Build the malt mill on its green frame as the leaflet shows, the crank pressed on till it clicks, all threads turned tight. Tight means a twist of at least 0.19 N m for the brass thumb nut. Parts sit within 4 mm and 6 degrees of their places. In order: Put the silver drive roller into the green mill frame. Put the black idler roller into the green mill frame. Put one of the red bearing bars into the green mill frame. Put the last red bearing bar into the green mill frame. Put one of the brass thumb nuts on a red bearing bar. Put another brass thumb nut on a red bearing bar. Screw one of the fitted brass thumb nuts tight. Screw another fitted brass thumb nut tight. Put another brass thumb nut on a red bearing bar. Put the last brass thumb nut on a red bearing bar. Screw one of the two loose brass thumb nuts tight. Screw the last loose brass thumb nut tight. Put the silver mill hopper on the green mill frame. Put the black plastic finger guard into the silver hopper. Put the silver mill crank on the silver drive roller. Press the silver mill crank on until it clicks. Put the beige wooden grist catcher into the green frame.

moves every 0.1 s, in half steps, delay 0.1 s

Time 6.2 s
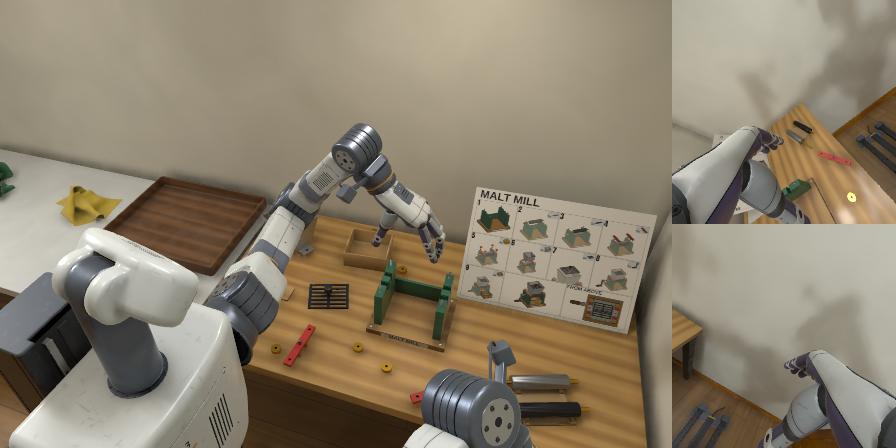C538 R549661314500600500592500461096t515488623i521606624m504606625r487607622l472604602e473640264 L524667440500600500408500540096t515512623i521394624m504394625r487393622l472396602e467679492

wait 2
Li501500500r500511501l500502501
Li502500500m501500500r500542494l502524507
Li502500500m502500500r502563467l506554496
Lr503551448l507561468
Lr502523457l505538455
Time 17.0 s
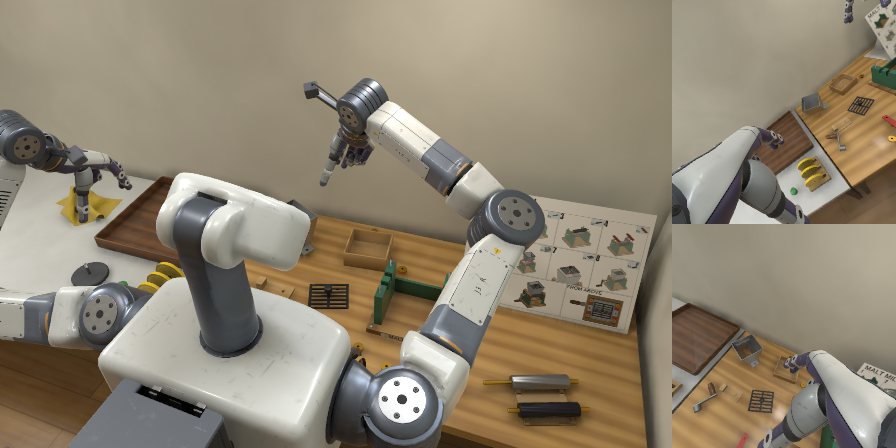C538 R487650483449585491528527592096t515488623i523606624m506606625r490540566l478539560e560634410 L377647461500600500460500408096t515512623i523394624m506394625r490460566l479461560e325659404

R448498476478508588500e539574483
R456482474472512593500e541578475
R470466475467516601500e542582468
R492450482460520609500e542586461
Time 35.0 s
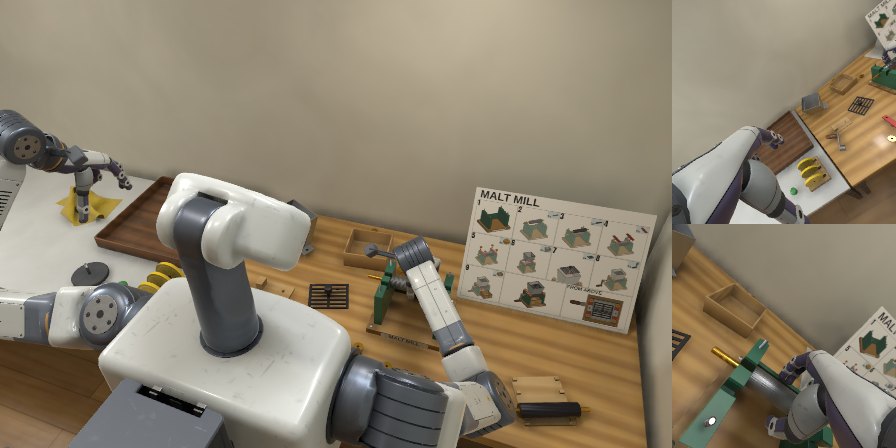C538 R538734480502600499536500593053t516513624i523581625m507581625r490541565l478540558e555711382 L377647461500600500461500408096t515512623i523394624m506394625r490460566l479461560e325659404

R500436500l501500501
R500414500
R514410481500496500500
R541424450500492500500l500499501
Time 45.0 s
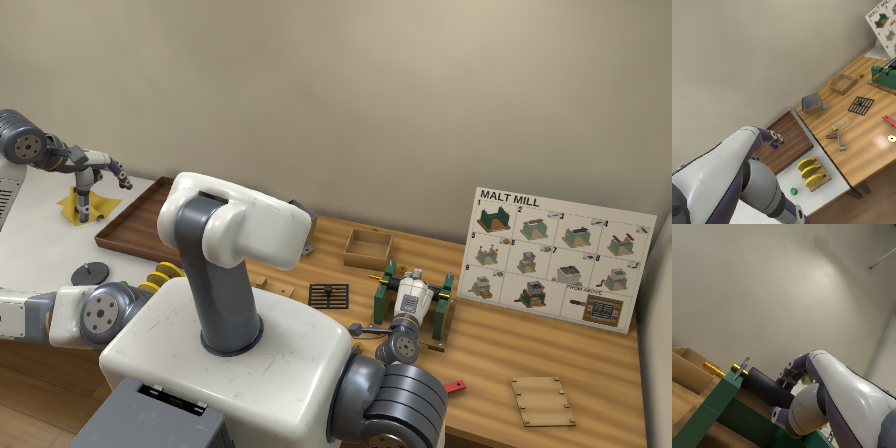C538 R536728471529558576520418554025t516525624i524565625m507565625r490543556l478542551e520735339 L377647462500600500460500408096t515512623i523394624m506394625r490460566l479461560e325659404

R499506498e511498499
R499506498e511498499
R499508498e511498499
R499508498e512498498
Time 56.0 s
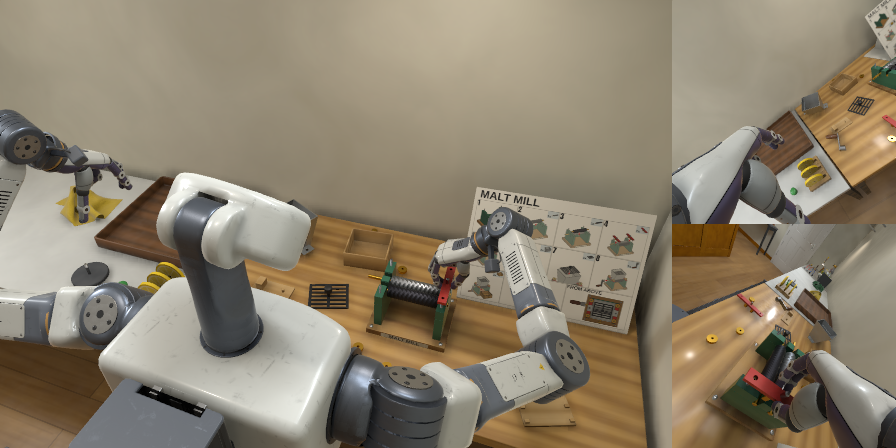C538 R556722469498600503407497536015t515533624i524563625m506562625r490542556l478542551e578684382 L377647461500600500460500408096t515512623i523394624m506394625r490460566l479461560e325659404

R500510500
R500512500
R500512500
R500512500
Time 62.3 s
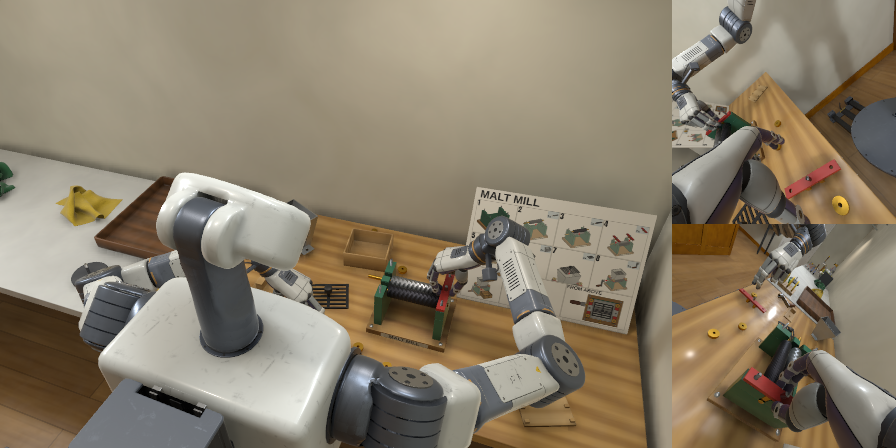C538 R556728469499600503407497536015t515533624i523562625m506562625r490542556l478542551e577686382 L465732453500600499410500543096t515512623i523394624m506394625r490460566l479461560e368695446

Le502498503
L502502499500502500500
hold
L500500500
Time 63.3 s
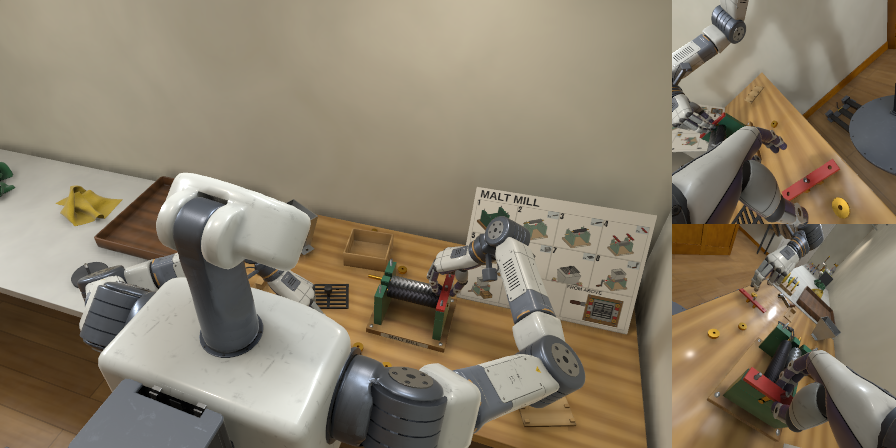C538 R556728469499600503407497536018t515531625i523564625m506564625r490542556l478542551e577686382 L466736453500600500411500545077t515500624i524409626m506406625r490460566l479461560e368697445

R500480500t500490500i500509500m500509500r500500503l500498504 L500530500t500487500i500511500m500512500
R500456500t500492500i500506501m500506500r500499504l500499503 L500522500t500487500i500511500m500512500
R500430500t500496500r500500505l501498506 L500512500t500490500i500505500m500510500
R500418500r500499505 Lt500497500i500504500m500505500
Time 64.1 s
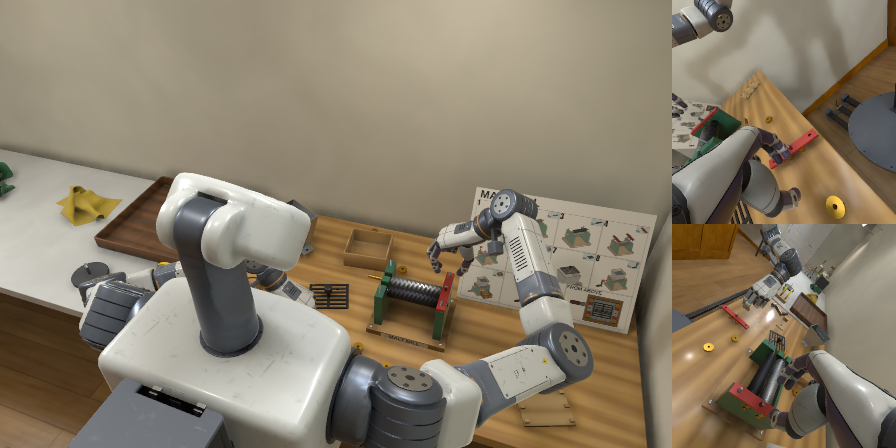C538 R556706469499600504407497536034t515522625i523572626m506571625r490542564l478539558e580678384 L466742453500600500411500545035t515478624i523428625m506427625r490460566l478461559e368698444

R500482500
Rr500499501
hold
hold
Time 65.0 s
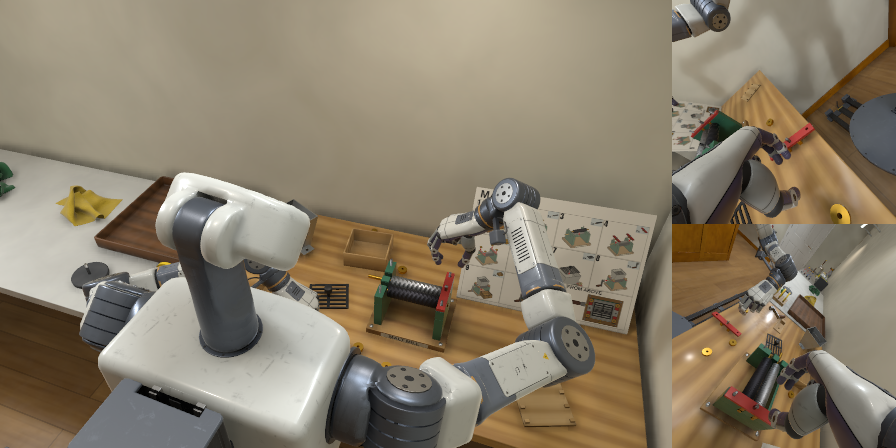C538 R555703469499600503407497536034t515522625i523572626m506571625r490541566l479539559e580677384 L470740450500600500411500545040t515481624i524426626m506426625r490460566l479461560e373700445

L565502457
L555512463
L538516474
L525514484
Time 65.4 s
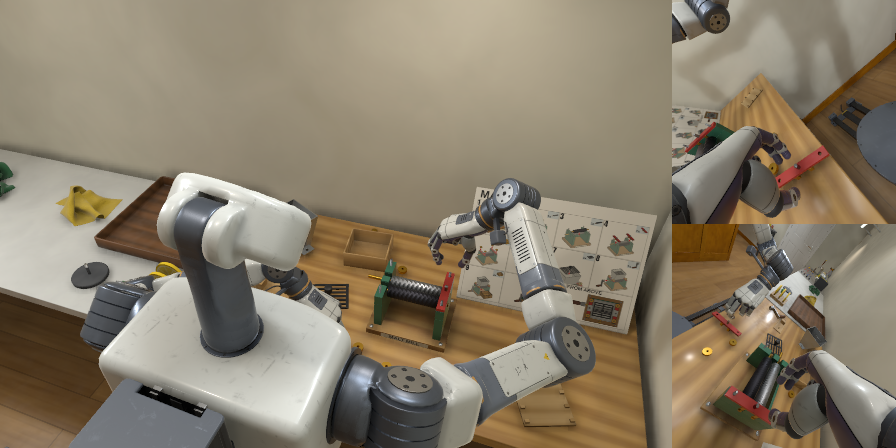C538 R556703469499600503407497536034t515522625i523572626m506571625r490541566l479539559e580677384 L483740442500600500410500544040t515481624i524426626m506426625r490460566l479461560e384705446

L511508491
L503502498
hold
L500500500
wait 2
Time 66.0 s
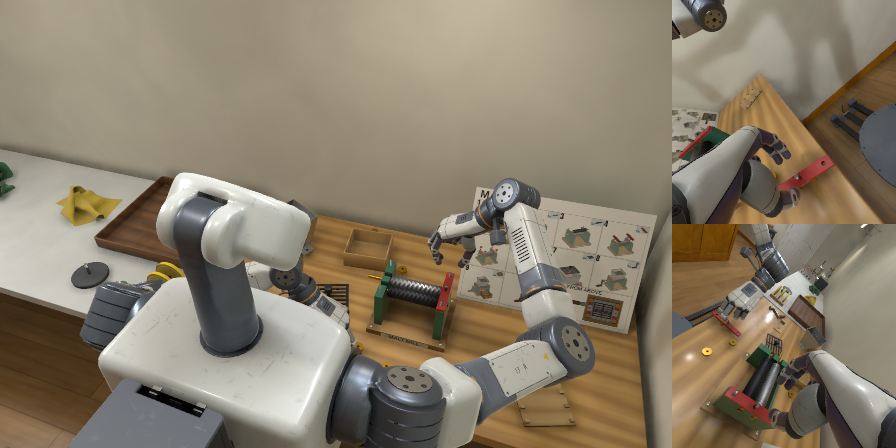C538 R556703469498600503407497536034t515522625i523572626m506571625r490541566l479539559e580677384 L485742440500600500410500544040t515481624i524426626m506426625r490460566l479461560e385706446

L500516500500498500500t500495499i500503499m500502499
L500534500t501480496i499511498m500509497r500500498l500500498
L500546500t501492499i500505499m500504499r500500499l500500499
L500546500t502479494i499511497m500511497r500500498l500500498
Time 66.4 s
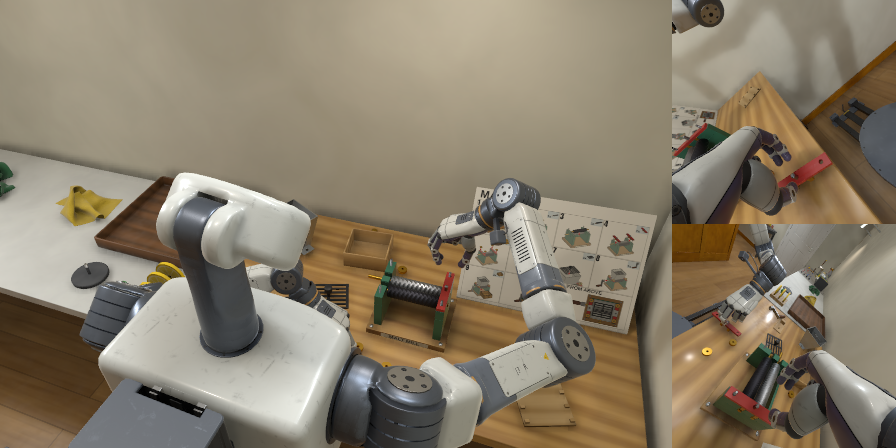C538 R556703469498600503407497536034t515522625i523572626m506571625r490541566l479539559e580677384 L485747440500600500410500543020t516468622i523434624m506432623r490460565l479461558e385708444

L500536500t499510502i501495501m500497502r500500502l500500501
L500526500
hold
L500506500t500507502
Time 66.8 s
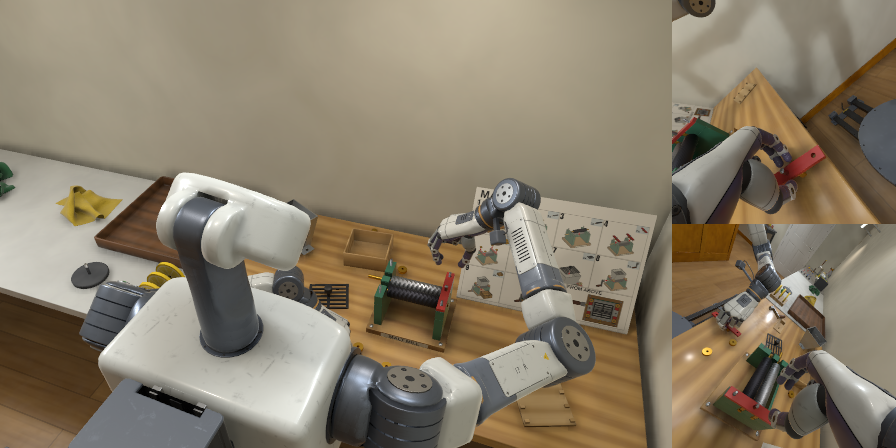C538 R556703469498600503407497536034t515522625i523572626m506571625r490541566l479539559e580677384 L485753440500600500410500543032t515476624i524429625m506429625r490460566l479461559e385709442

Lt500502500
hold
Lt500493500i500504500m500505500
Lt500495500
Lt500496500i500505500m500505500
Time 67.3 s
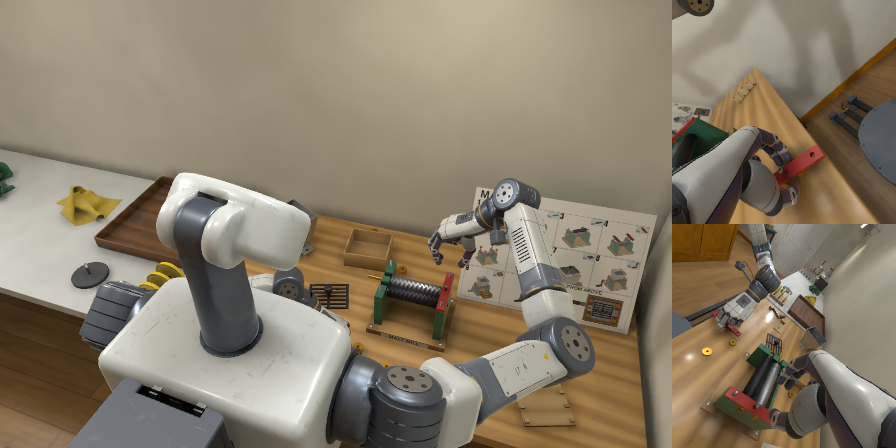C538 R556703469498600503407497536034t515522625i523572626m506571625r490541566l479539559e580677384 L485753440500600500410500543029t515475624i524431625m506431625r490460566l479461559e385709442

Lt500496500i500505500m500505500
Lt500496500i500504500m500505500
Lt500496500i500505500m500505500
Lt500496500i500505500m500505500
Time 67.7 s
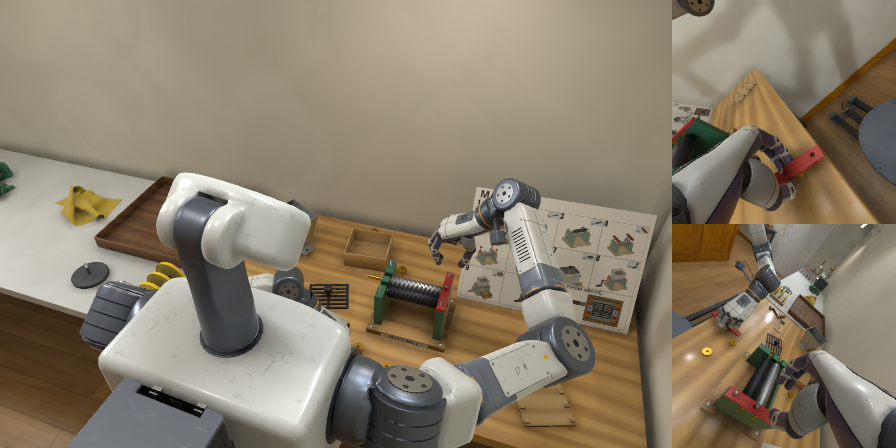C538 R556703469498600503407497536034t515522625i523572626m506571625r490541566l479539559e580677384 L485753440500600500410500543019t515471624i524436625m506437626r490460566l479461559e385709442

Lt500501500i499505500m501500500
Lt500494498i499501499m500502498r500500499
Lt501485496i499504498m500506497r500500497l500500498
Lt502478493i499507497m499510496
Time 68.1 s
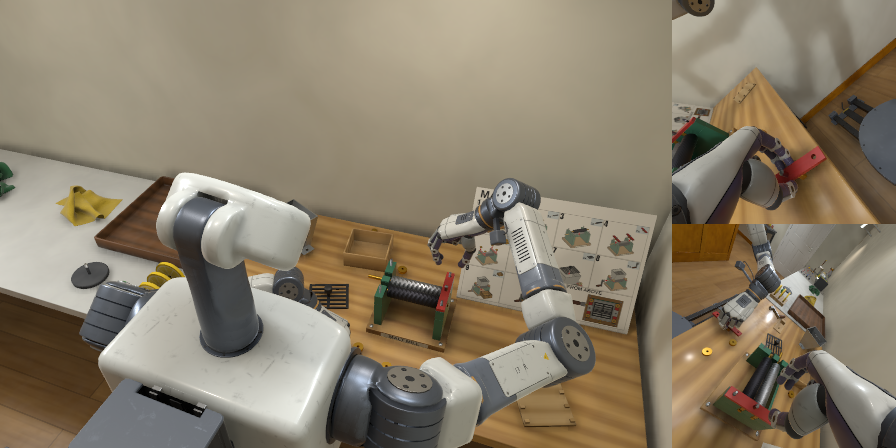C538 R556703469498600503407497536034t515522625i523572626m506571625r490541566l479539559e580677384 L485753440500600500410500543017t515471624i524439625m506439625r490460566l479461559e385709442

Lt502479493i498509497r500500497l501500497
Lt502479493i498510497m499511496r500500497
Lr500500497l501499498
Lr500500497l501499498
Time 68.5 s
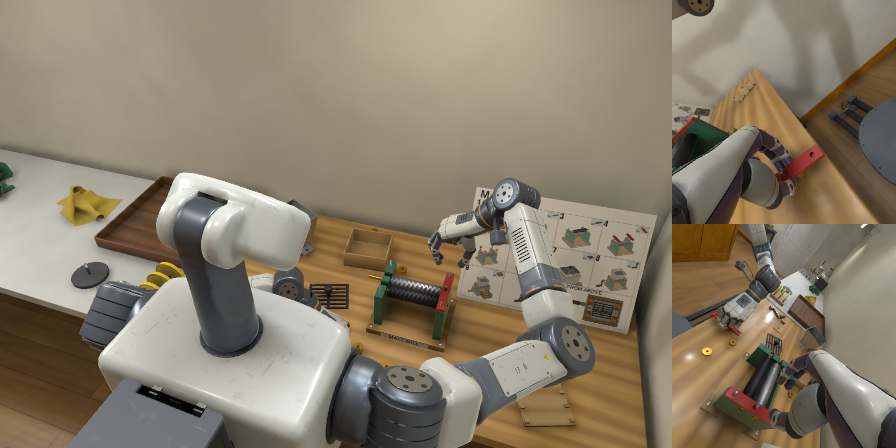C538 R556703469498600503407497536034t515522625i523572626m506571625r490541566l479539559e580677384 L485753440500600500410500543015t515469624i523438625m505439625r490460562l479461556e384709442

Lr500500497l500500498
Ll500500498
L500496500r500499497l500500498
L499478503
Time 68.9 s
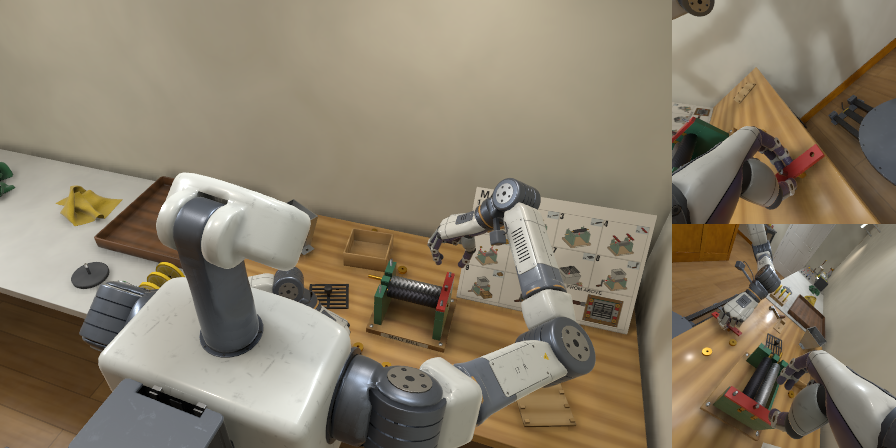C538 R556703469498600503407497536034t515522625i523572626m506571625r490541566l479539559e580677384 L485753440500600500410500543015t515469624i523439625m505439625r490460559l479460553e384709442

L499456507l500499498
L501434527
L504422548500498500500r500499499
L506414572
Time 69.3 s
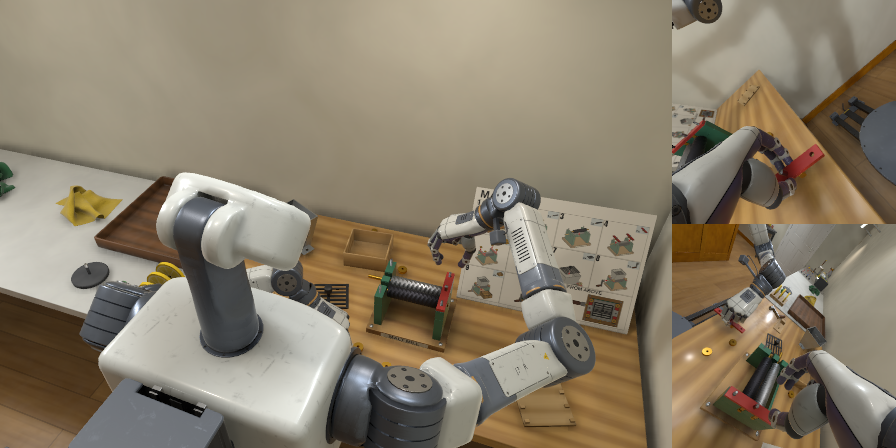C538 R556703469499600503407497536034t515522625i523572626m506571625r490541566l479539559e580677384 L485743444500600500410500543015t515469624i523438625m505439626r490459557l478459551e385705447

L506412586500496500500
L509408591t501479492r499498499l500499500
L514412591500496500500
L534420586
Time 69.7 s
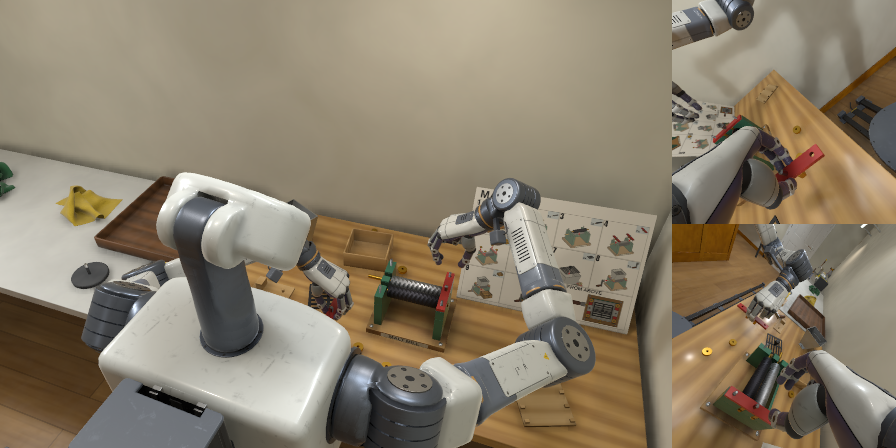C538 R556703469499600503407497536034t515522625i523572626m506571625r490541566l479539559e580677384 L487725461500600500409500541015t515468624i523438625m505439626r490458556l478458551e391696456

L559434582500496500500
L587454566500496500500
L605476549501496502500
L605490533503496501500t501480493m500511495
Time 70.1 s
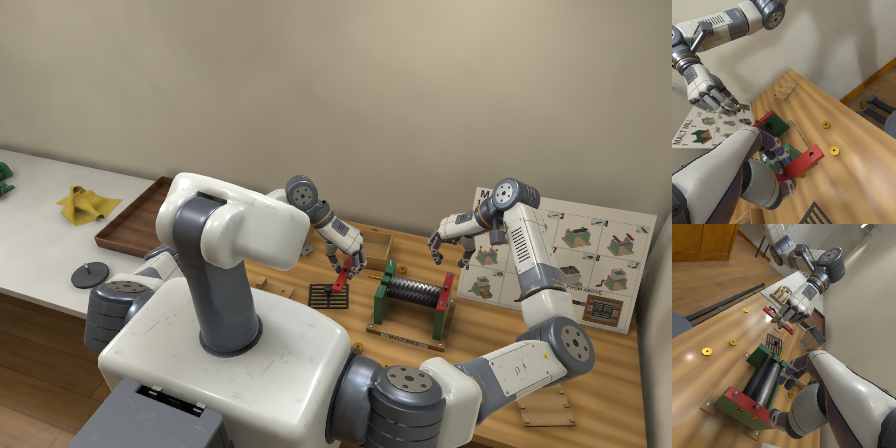C538 R556703469499600503407498536034t515522625i523572626m506571625r490541566l479539559e580677384 L500713477500600499408500539015t515468624i523438625m505439626r490457556l478458551e410688462

L596500525502496499500
L573516517
L552528512502498499500
L526532506
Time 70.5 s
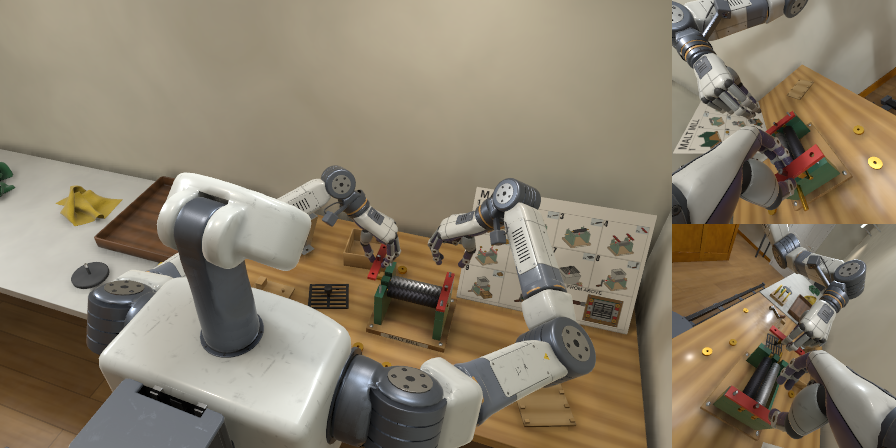C538 R556703469499600503407497536034t515522625i523572626m506571625r490541566l479539559e580677384 L518714482500600499407500537015t515468624i523438625m506439626r490457556l478458551e426685462

L508528502
L500518500
hold
hold
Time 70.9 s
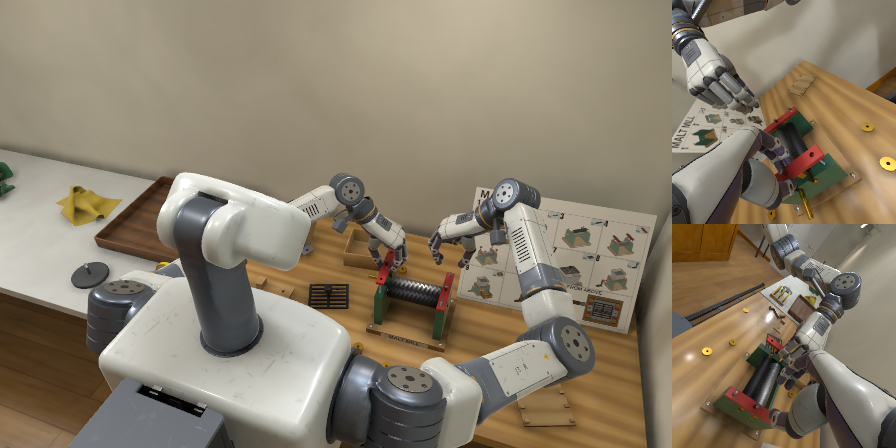C538 R556703469499600503407497536034t515522625i523572626m506571625r490541566l479539559e580677384 L520719483500600500407500536015t515468624i523438625m506439626r490457556l478458551e427686461

hold
hold
L499504498499502498500
L499506498498504497500
L497506499
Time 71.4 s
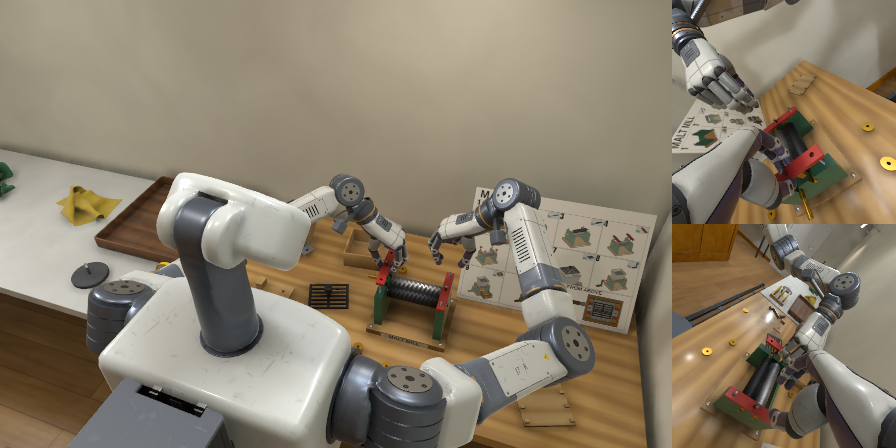C538 R556703469498600503407497536034t515522625i523572626m506571625r490541566l479539559e580677384 L520719482501600500407501537015t515468624i523438625m506439626r490457556l478458551e427687460

L497504499498502497500
L499506498
L499508498499502498500
L500508500
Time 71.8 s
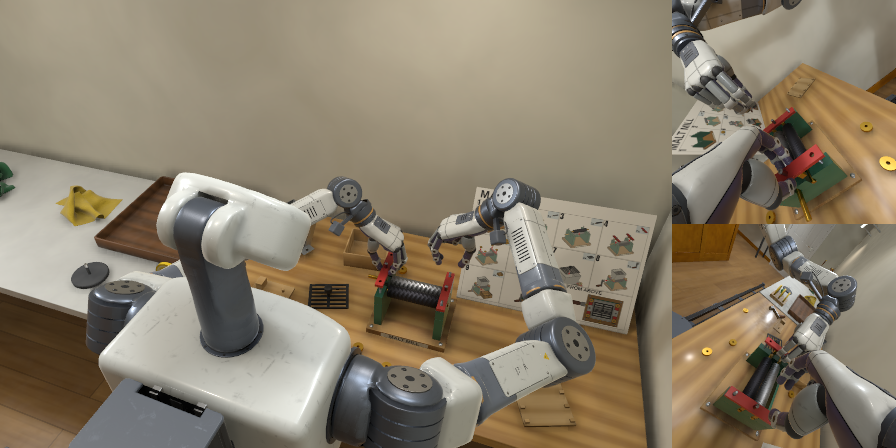C538 R556703469498600503407497536034t515522625i523572626m506571625r490541566l479539559e580677384 L520720482503600499408503538015t515468624i523438625m506439626r490457556l478458551e426688460

L500510500
L502510499
L502510499
L500510500
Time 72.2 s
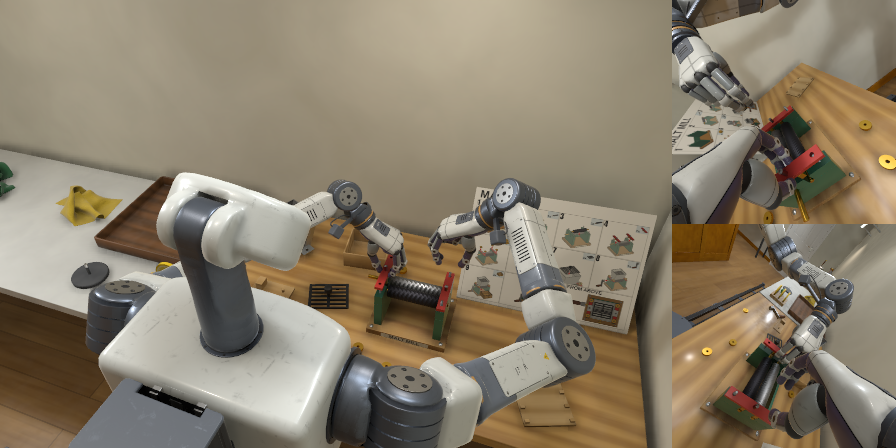C538 R556703469498600503407497536034t515522625i523572626m506571625r490541566l479539559e580677384 L520723482503600499408503539015t515468624i523438625m506439626r490457556l478458551e426689460

L500510500
L500510500
L500510500
L499512498
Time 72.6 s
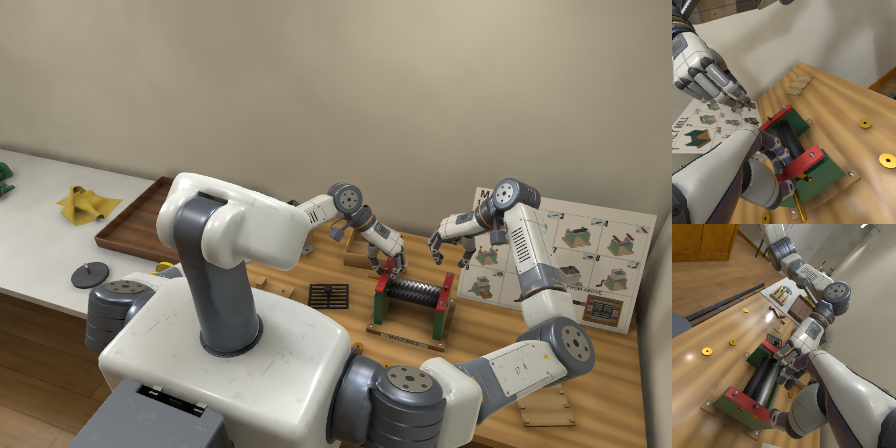C538 R556703469498600503407497536034t515522625i523572626m506571625r490541566l479539559e580677384 L520725482503600499408503539015t515468624i523438625m506439626r490457556l478458551e426690459

L499510498
L500510500
L498510501
L500510500t500481494
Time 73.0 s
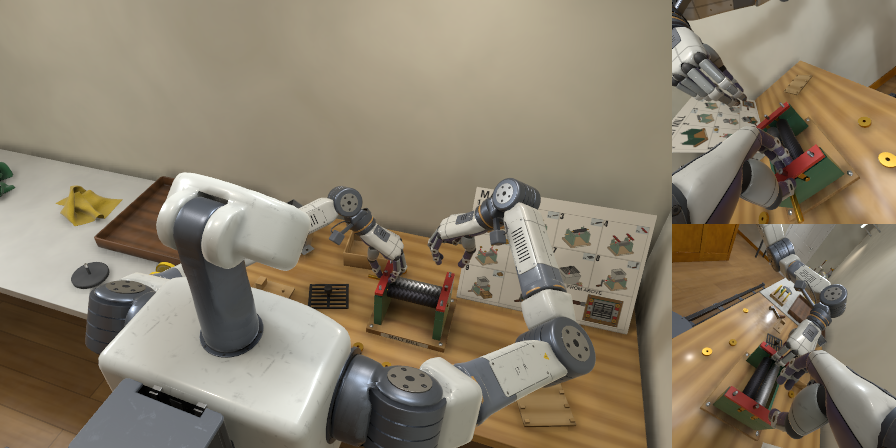C538 R556703469498600503407497536034t515522625i523572626m506571625r490541566l479539559e580677384 L520727482503600499408503539015t515468624i523438625m506439626r490457556l478458551e426691458

L500508500
hold
L500500500
hold
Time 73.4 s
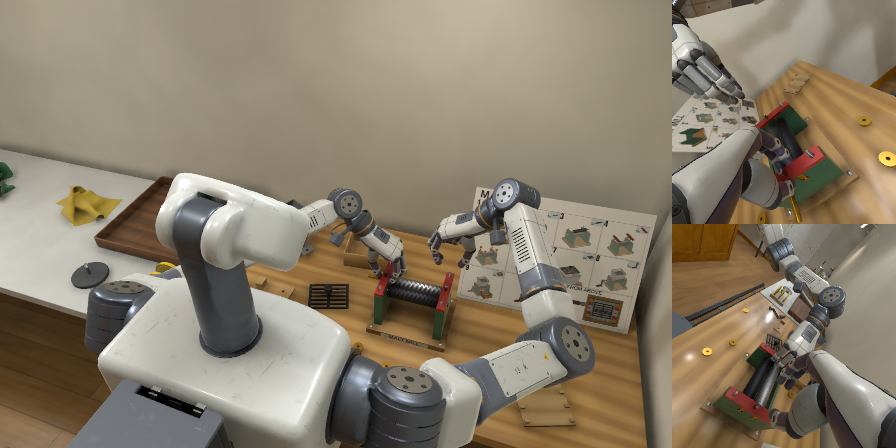C538 R555703469499600503407497536034t515522625i523572626m506571625r490541566l479539559e580677384 L520728482503600499408504539015t514469624i523439625m506439625r490457556l478458551e426691458

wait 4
Rt500499500i500501500m500502500 Lt501485495i499507497m500508496
Lt500495499i500502499m500503499
Rm500501500 Lt500501500i500499500m500499500
Rt500499500 Lt500503500i500497500m500497500
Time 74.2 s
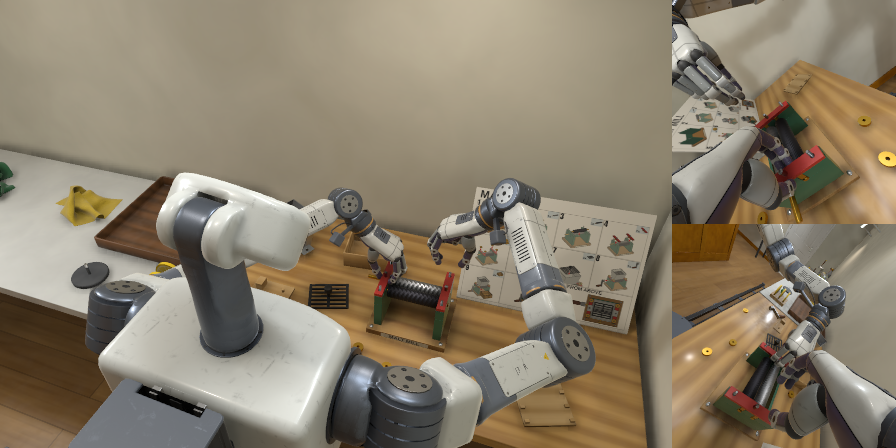C538 R556703469498600503407497536036t515522625i523573626m506573625r490541566l479539559e580677384 L520727482503600499408503539017t514470624i523438625m506438626r490457556l478458551e426691458

Lt500505500i500495500m500495500
Lt501511500i500489500m500488500r500502504l501502503
Lt501508500i500491500m500491500r500501503l500501503
Lt501504500i500495500r500502507l500501504
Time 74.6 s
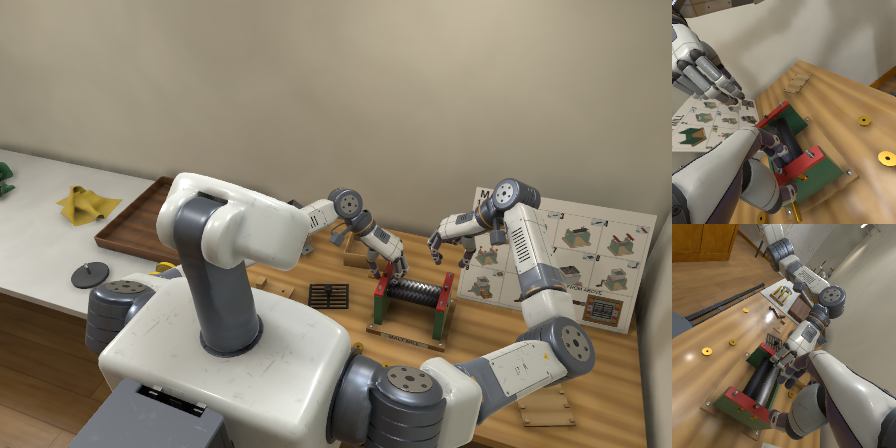C538 R556703469498600503407497536037t515521625i523573626m506573625r490541566l479539559e580677384 L520728482503600499408503539036t514479624i523428625m506428626r490458559l478459553e426691458

Lr500500504
Lr500500504l501502504
Lr500500502
Lr500500502l501501503
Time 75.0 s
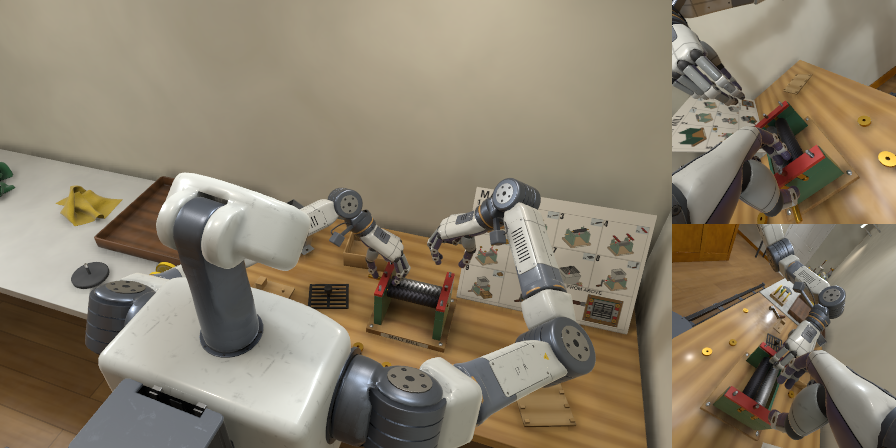C538 R556703469498600503407497536037t515521625i523573626m506573625r490541566l479539559e580677384 L520728482503600499408503539037t515479624i523427625m506427625r490459564l478461558e426691458

L498496501r500500502
L498480501
L500458500r500501501
L500436500
R497500499 L494428497
